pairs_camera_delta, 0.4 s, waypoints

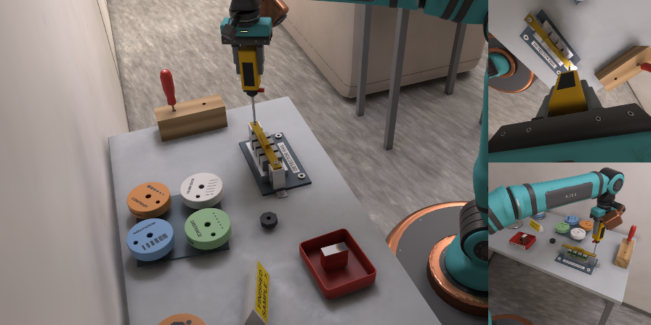R 14 -226 1214, 9 77 63, -98 -6 20, 42. Camera 1672, -9 -77 -63

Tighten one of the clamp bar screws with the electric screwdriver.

position x=+0 y=+5 z=+4 rotation rx=+0.3 ry=+0.1 rz=+0.2 grip=-10
